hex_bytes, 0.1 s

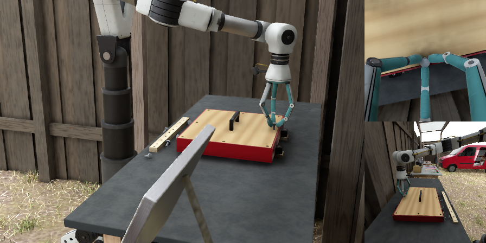R 312 439 1399, -1 100 1, 89 0 47, 13, tips 0 -13 199, 11 6 199, -11 6 199. Base. Camera 521, 0 30 96, 100 0 0

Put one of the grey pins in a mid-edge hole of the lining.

80080284A800800800FFF80080080080A80C80A800800800800800800
